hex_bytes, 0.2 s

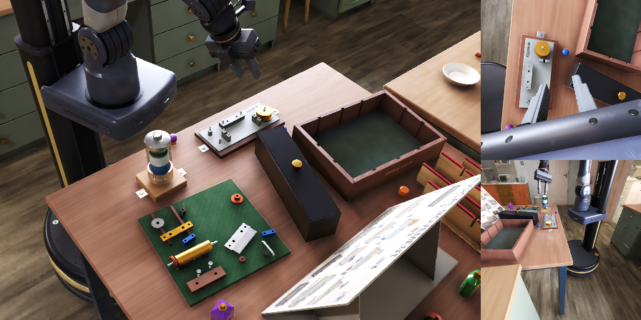R 54 683 954, 41 90 16, 84 -31 -45, 36. Base. Camera 1745, 4 72 70, 100 -5 0

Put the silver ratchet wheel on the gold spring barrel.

6F780E72380A70767DAC9800800800
